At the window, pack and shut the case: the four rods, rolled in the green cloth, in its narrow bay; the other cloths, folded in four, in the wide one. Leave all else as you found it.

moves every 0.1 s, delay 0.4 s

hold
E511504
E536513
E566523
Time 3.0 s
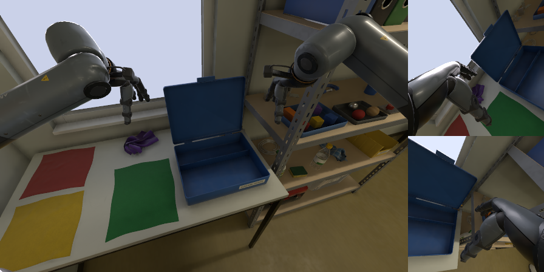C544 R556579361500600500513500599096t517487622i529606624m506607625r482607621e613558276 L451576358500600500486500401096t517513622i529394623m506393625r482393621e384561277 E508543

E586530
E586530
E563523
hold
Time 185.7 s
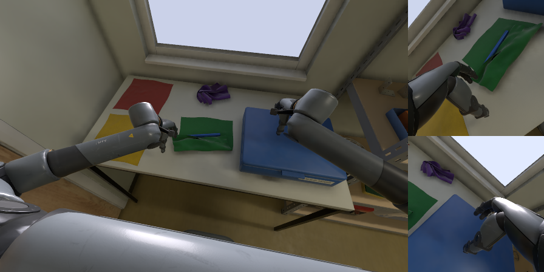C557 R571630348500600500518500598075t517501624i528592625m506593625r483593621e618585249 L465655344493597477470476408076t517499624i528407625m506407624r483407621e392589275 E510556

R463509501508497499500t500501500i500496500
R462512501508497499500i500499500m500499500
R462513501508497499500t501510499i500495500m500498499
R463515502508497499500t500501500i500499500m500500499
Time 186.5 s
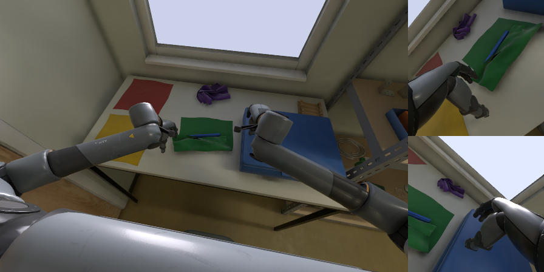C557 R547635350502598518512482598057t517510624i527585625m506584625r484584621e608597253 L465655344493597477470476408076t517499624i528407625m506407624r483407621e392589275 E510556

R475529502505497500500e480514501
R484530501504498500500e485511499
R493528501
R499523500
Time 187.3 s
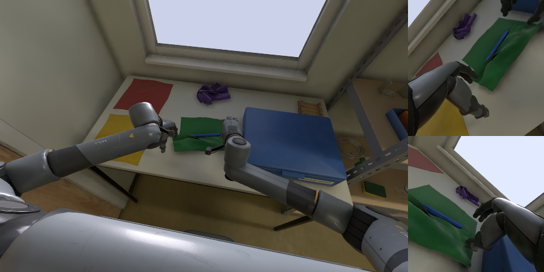C557 R525655353502594534504466594057t517510624i527584625m506584625r484584621e593608256 L465655344493597477470476408076t517499624i528407625m506407624r483407621e392589275 E510556

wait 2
R500501500
R500502500
R500503500
R500504500
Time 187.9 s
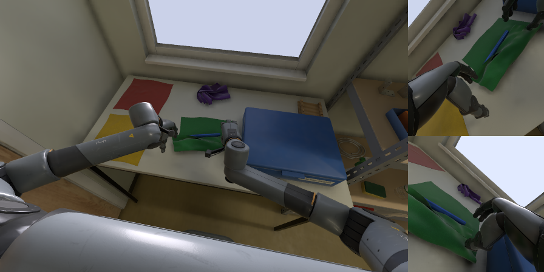C557 R524660352501594534504466594057t517510624i527584625m506584625r484584621e591609255 L465655344493597477470476408076t517499624i528407625m506407624r483407621e392589275 E510556

R500504500
R501504500
R501504500
R500504500
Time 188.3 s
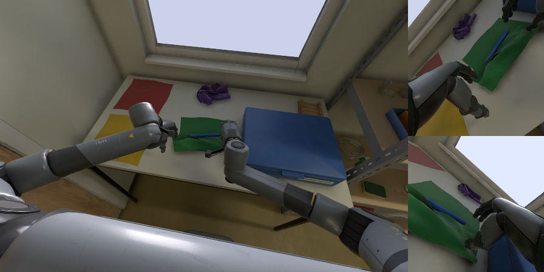C557 R524661353501594534504466594057t517510624i527584625m506584625r484584621e591610255 L465655344493597477470476408076t517499624i528407625m506407624r483407621e392589275 E510556

hold
R500501500
hold
hold
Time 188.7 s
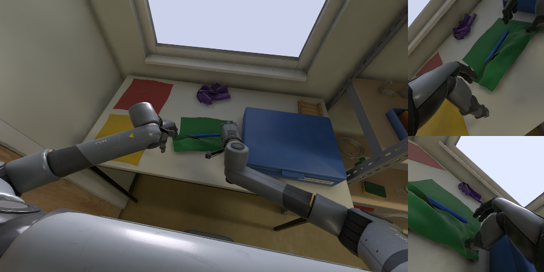C557 R524663353501594534504466594057t517510624i527584625m506584625r484584621e590610255 L465655344493597477470476408076t517499624i528407625m506407624r483407621e392589275 E510556

hold
R500500501
hold
R500500503
R501500504
R501500505
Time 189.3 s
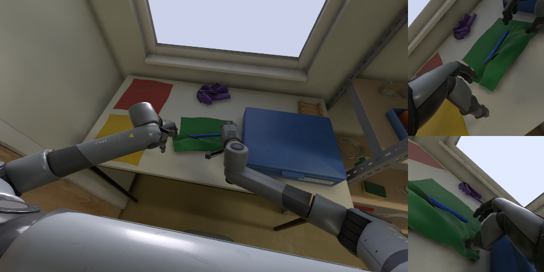C557 R524663353501594534504466594057t517510624i527584625m506584625r484584621e590610255 L465655344493597477470476408076t517499624i528407625m506407624r483407621e392589275 E510556

R500500506
R500500506
R500500505
R500500505
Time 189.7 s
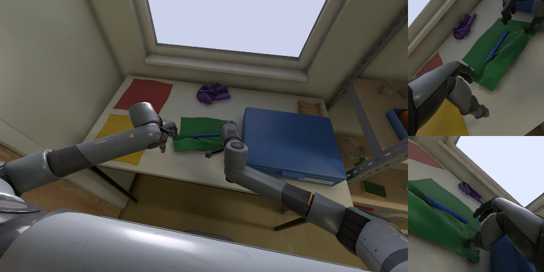C557 R525663354501594534504466594057t517510624i527584625m506584625r484584621e590610256 L465655344493597477470476408076t517499624i528407625m506407624r483407621e392589275 E510556

R500500506
R500500505
R501500504e501497505
R501500503
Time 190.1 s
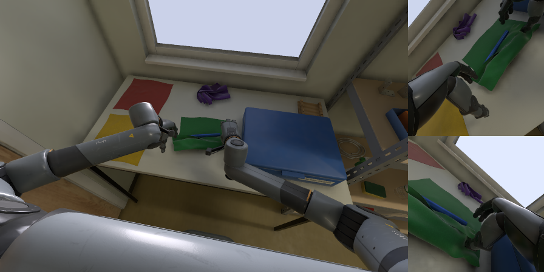C557 R525663357501594534504466594057t517510624i527584625m506584625r484584621e589610257 L465655344493597477470476408076t517499624i528407625m506407624r483407621e392589275 E510556

hold
hold
hold
hold
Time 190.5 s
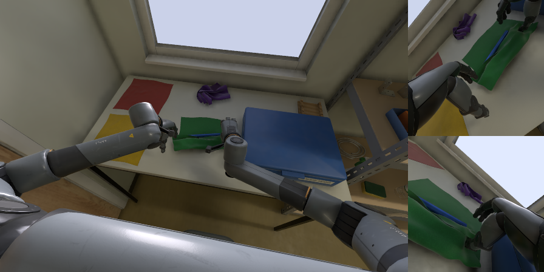C557 R525663359502594534504466594057t517510624i527584625m506584625r484584621e588609259 L465655344493597477470476408076t517499624i528407625m506407624r483407621e392589275 E510556

hold
R500500501
hold
R500499502
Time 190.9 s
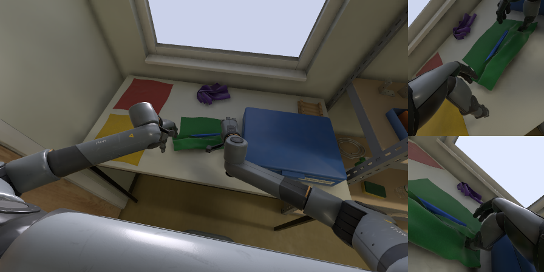C557 R525663359501594534504466594057t517510624i527584625m506584625r484584621e588609259 L465655344493597477470476408076t517499624i528407625m506407624r483407621e392589275 E510556

R501499503
R501499505
R501499505
R501499505
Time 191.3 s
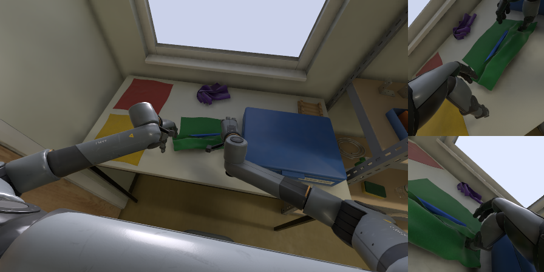C557 R525663359501594534504466594057t517510624i527584625m506584625r484584621e588609260 L465655344493597477470476408076t517499624i528407625m506407624r483407621e392589275 E510556

R501499505
R501499505
R500499504
hold
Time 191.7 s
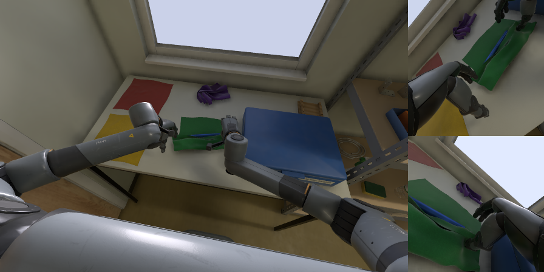C557 R525663361501594534504466594057t517510624i527584625m506584625r484584621e588609260 L465655344493597477470476408076t517499624i528407625m506407624r483407621e392589275 E510556

R500500501
hold
hold
hold
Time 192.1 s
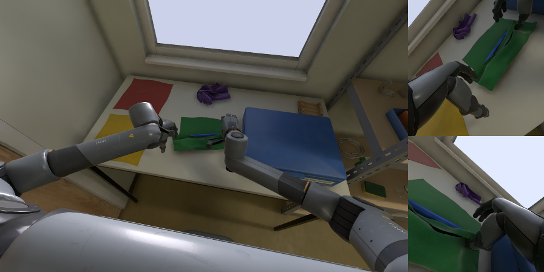C557 R525663363501594534504466594057t517510624i527584625m506584625r484584621e587608262 L465655344493597477470476408076t517499624i528407625m506407624r483407621e392589275 E510556

hold
R500500501
R501499503
R501499504
R501499505
R501499506
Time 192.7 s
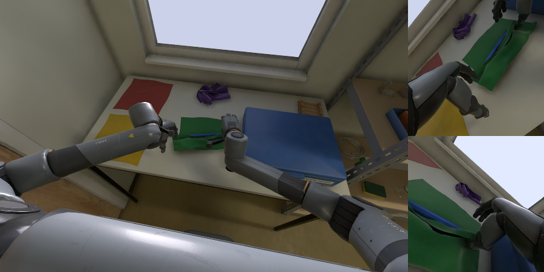C557 R526663363501594534504466594057t517510624i527584625m506584625r484584621e587608262 L465655344493597477470476408076t517499624i528407625m506407624r483407621e392589275 E510556

R501499506
R501499505
R501498505
R501498506
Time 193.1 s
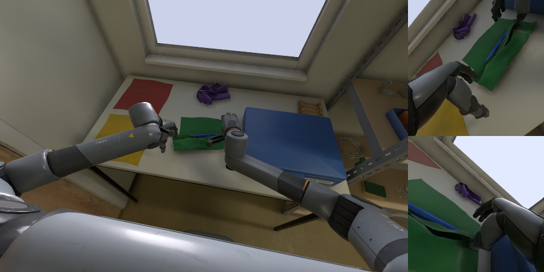C557 R526663365502594534504466594057t517510624i527584625m506584625r484584621e587608263 L465655344493597477470476408076t517499624i528407625m506407624r483407621e392589275 E510556

R501499506
R500499504
R500500503
hold
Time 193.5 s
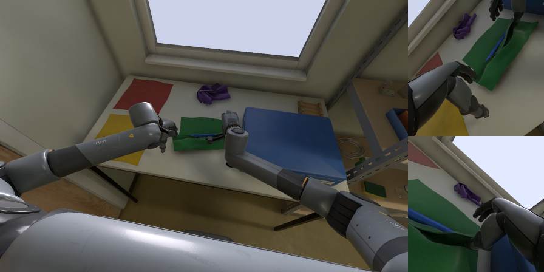C557 R526662367501594534504466594057t517510624i527584625m506584625r484584621e586607264 L465655344493597477470476408076t517499624i528407625m506407624r483407621e392589275 E510556

hold
R500499500
hold
hold
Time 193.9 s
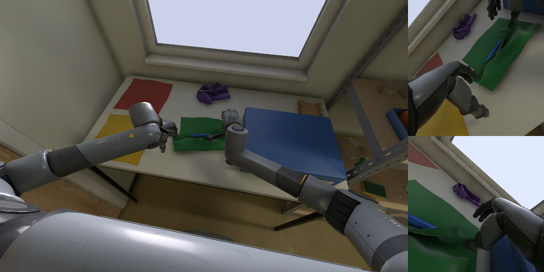C557 R526662369502594534504466594057t517510624i527584625m506584625r484584621e585607265 L465655344493597477470476408076t517499624i528407625m506407624r483407621e392589275 E510556

hold
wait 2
R499498501
R499497502
R497495504
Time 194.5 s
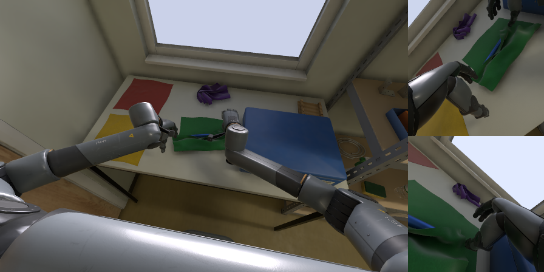C557 R527662370501594534504466594057t517510624i527584625m506584625r484584621e585607265 L465655344493597477470476408076t517499624i528407625m506407624r483407621e392589275 E510556

R496494505
R492495506
R490497506
R488500505e491497508
R488502503
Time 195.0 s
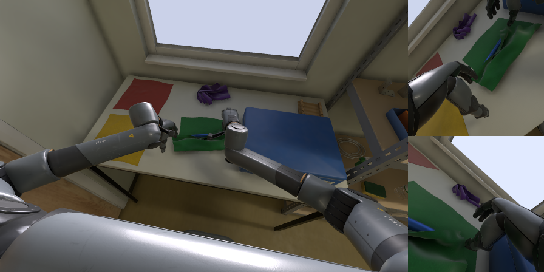C557 R526661371501594534504466594057t517510624i527584625m506584625r484584621e585607266 L465655344493597477470476408076t517499624i528407625m506407624r483407621e392589275 E510556

R491504502500500501500
R495507500
R499507500
R499506499
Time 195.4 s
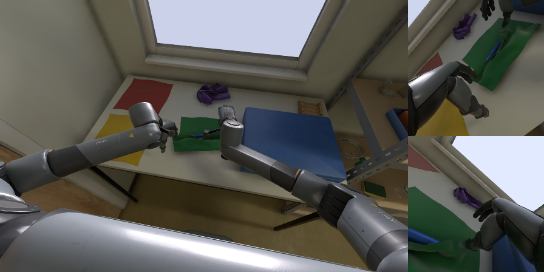C557 R522659373502594534504466594057t517510624i527584625m506584625r484584621e581606269 L465655344493597477470476408076t517499624i528407625m506407624r483407621e392589275 E510556

hold
hold
hold
R501500500
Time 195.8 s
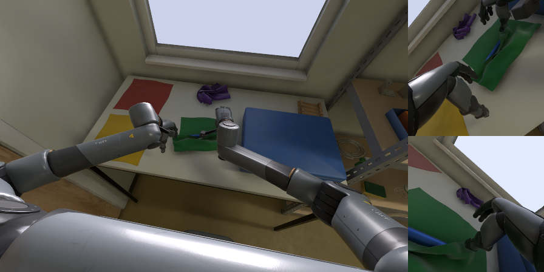C557 R519662374501594534504466594057t517510624i527584625m506584625r484584621e579607270 L465655344493597477470476408076t517499624i528407625m506407624r483407621e392589275 E510556

R501501500
hold
R500502500
R500502500499500499500
R500502500
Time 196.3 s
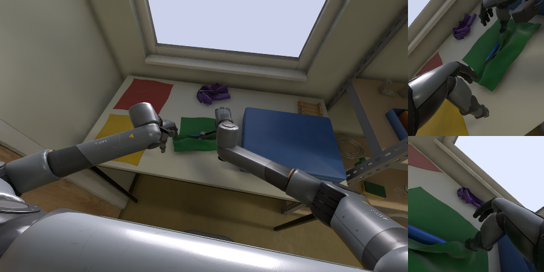C557 R519663374501594534504466594057t517510624i527584625m506584625r484584621e578607270 L465655344493597477470476408076t517499624i528407625m506407624r483407621e392589275 E510556

R500502500
hold
R500501500
hold
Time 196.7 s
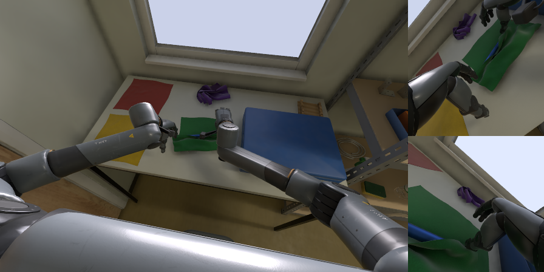C557 R519664374501594534504466594057t517510624i527584625m506584625r484584621e578607270 L465655344493597477470476408076t517499624i528407625m506407624r483407621e392589275 E510556

hold
Rt500499500
R502500500
R503500500
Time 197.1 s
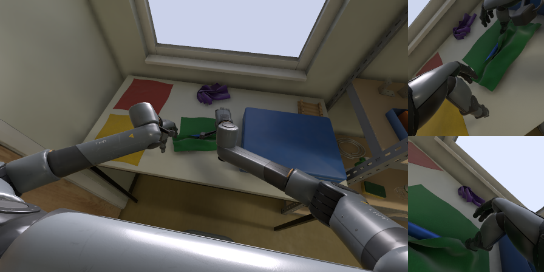C557 R519664374501594533504467594057t517510624i527584625m506584625r484584621e577607270 L465655344493597477470476408076t517499624i528407625m506407624r483407621e392589275 E510556

R504501501t499499500
R505501501
R506500501
R506500501 L500500500
R506500502
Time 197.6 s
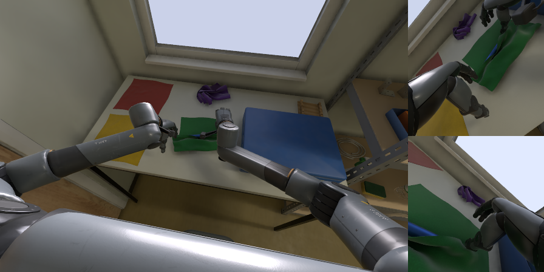C557 R520664374502594533504467594058t517510624i527584625m506584625r484584621e578607270 L465655344493597477470476408076t517499624i528407625m506407624r483407621e392589275 E510556

R506500502
R506500501
R506500501
R506500501t500499499
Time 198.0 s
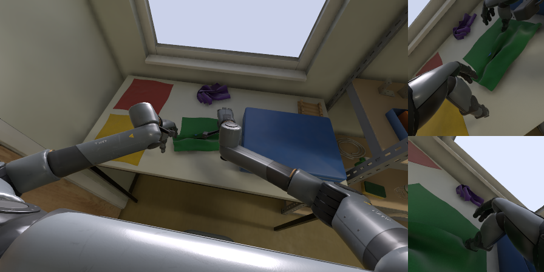C557 R522664374502594533504467594058t517509624i527584625m506584625r484584621e579607270 L465655344493597477470476408076t517499624i528407625m506407624r483407621e392589275 E510556

R505500502
R505500501
R505500501
R503500501t500501501
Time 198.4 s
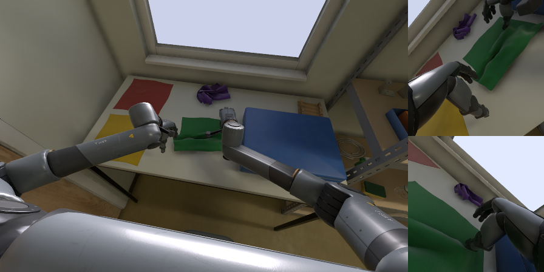C557 R525664375501594533504467594058t517509624i527584625m506584625r484584621e581606269 L465655344493597477470476408076t517499624i528407625m506407624r483407621e392589275 E510556

R502500501
hold
hold
hold
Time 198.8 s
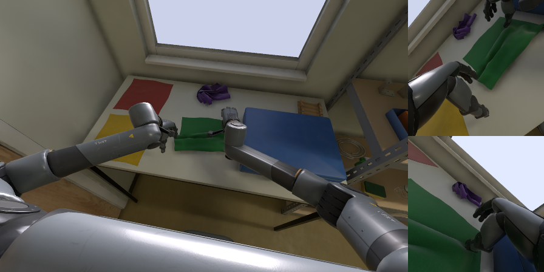C557 R527664375501594533504467594059t517509623i527584625m506584625r484584621e582606269 L465655344493597477470476408076t517499624i528407625m506407624r483407621e392589275 E510556

hold
hold
R500500499
R500500497
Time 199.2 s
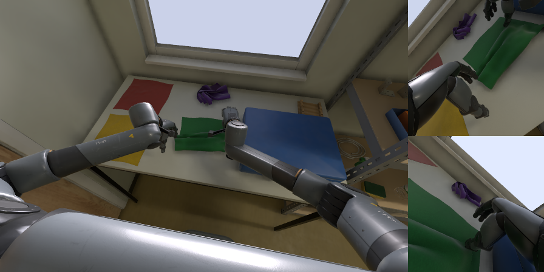C557 R527664375501594533504467594058t517510624i527584625m506584625r484584621e582606269 L465655344493597477470476408076t517499624i528407625m506407624r483407621e392589275 E510556

R501501496
R501500495
R501500494
R500500494e505499498
R500500494
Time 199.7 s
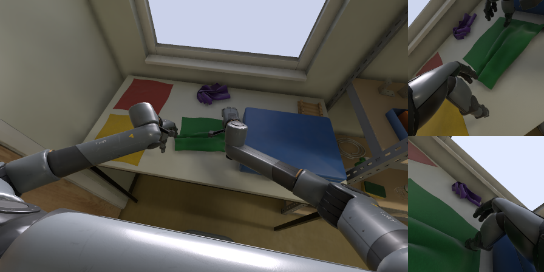C557 R527664375501594533504467594057t517510624i527584625m506584625r484584621e582606268 L465655344493597477470476408076t517499624i528407625m506407624r483407621e392589275 E510556

R501500495
R501501495
R500500496
R500500498
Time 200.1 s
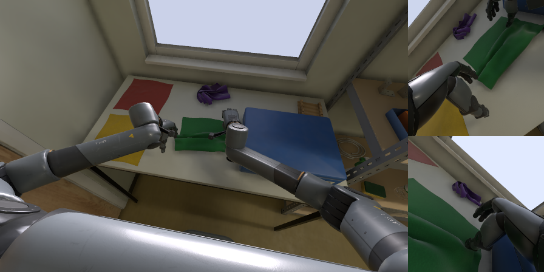C557 R527664372502594533504467594057t517510624i527584625m506584625r484584621e584606267 L465655344493597477470476408076t517499624i528407625m506407624r483407621e392589275 E510556

Rt500498500
R500500500
Rt500498499
hold
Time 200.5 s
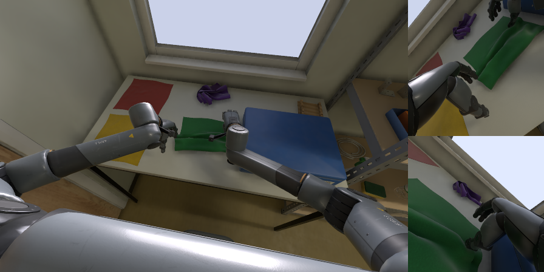C557 R528664370502594533504467594057t517511624i527584625m506584625r484584621e585607266 L465655344493597477470476408076t517499624i528407625m506407624r483407621e392589275 E510556

R500499500t500504500i500495500m500495500r500495500 L501500502501500500500t500497500i500504500m500505500r500504500
R500496500t500506500 L502500505t500491500i499510500m500511500r501510500
R500493501m500495500r500495500 L504499510502499499500t500490500i499511500m500512500r501511500
R500490501t500504500i500496500m500495500r500495500 L507499516503499499500t500490500i499511500m500512500r501511500
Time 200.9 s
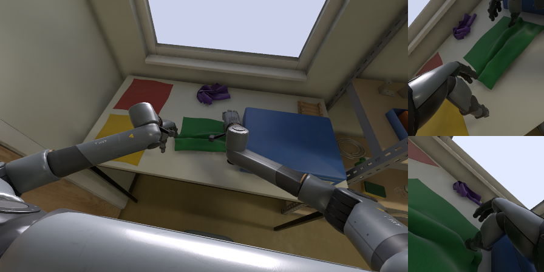C557 R528664370502594533504467594057t517510624i527584625m506584625r484584621e585607266 L465655344493597477470476408076t517499624i528407625m506407624r483407621e392589275 E510556

R501491502498501500500i500498500m500499500r501494500 L509500520504498499500t500491500i500504500m500505500r500505500
R502495502494502501500t500510499i500494499m500497499r501494500 L511500524504498499500t500493500i500505500m500505500r500505500
R502499501492503501500t499500500i500499500m500499500r500499500 L511500526505498499500t500498500i500504500
R502501501491503501500t500507499i500495499m500496499r500502500 L511499527505497499500t500498500m500502500
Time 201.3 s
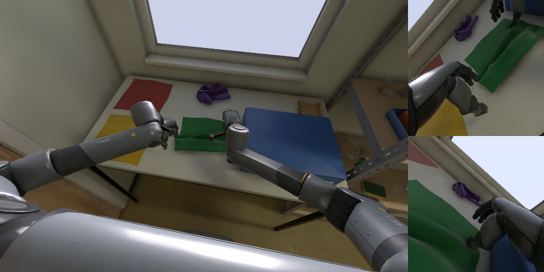C557 R528662370501594533504467594048t517515623i526579625m506579625r485579621e585606266 L466655347494598479471478407057t517491624i527417625m506418625r484417621e393590276 E510556

R502501501491503501500t500497500i500501500m500499500 L511500526505497499500t500497499m500501500
R502501501491504501500m500501500 L511501526505497499500t500499500
R503502501491504501500 L511505526506497499500t500499500
R503502501491503501500m500501500 L511509525506497498500
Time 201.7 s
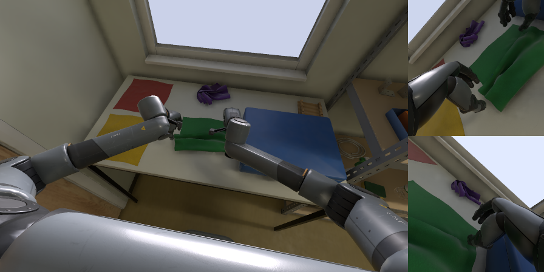C557 R528661371501597525507475597039t517520623i526575625m506576625r485574621e585605268 L471655358496599485473484405045t517484624i526423625m506424625r485423621e399593280 E510556

R503503501491503501500e496493510 L510511523505497499500e516506510
R502502501492503501500 L509511519504497499500
R501501501494503500500 L507510515504498499500
R501501500495502500500 L505509511503498499500
